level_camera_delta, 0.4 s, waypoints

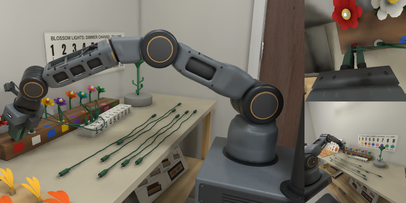R -401 291 739, -48 85 23, 44 0 90, 10. Base. Camera 366, 0 25 97, 100 0 0

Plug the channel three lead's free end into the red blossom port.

R501501501499500499515 B500500500
